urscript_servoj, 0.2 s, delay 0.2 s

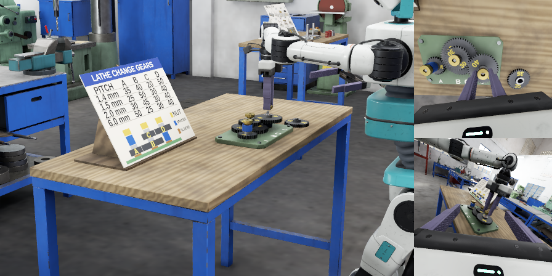R joints -13 6 35 137 96 -84 117, 366 -179 1036, 56 82 -7, 81 -54 22, 128. L joints 92 -3 -87 58 -90 94 72, 522 -45 957, 0 0 -100, 19 -98 0, 31. Torso joints 360. Base. Camera -395 2007 1441, 48 -84 -26, -87 -50 0
servoj([-0.2267, 0.1123, 0.6180, 2.3872, 1.6816, -1.4672, 2.0380]) # right
rq_move(0) # right
servoj([1.6028, -0.0500, -1.5101, 1.0055, -1.5725, 1.6412, 1.2504]) # left
rq_move(193) # left
set_torso([0.360])
set_base([0.000, 0.000, 0.0000])

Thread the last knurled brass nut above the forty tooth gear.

servoj([-0.2266, 0.1124, 0.6180, 2.3863, 1.6820, -1.4674, 2.0374]) # right
servoj([1.5840, -0.0490, -1.5219, 1.0096, -1.5835, 1.6215, 1.2529]) # left
rq_move(255) # left
set_base([0.000, 0.000, 0.0001])
